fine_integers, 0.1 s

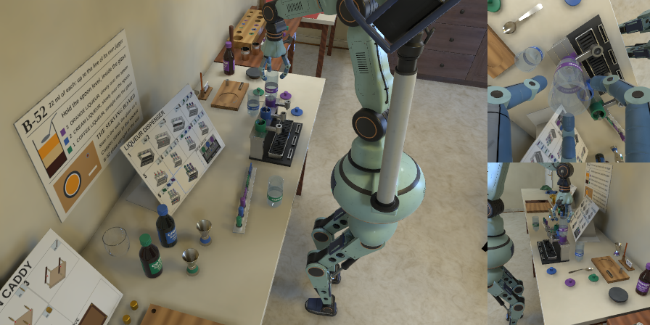R 383 -219 267, 0 1 -100, -48 88 1, 63, tips 0 -40 147, 34 20 147, -34 19 147. Base. Camera 112 1165 1094, 20 -71 -68, -96 -27 0
38269,-21936,26694,-7708,30441,154,6252,0,-3955,14694,3371,1969,14657,-3413,1925,14660,0,0,0

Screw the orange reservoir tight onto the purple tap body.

38266,-21937,26194,-12381,28875,156,6247,0,-3996,14692,3351,1951,14656,-3481,1904,14680,8,24,0
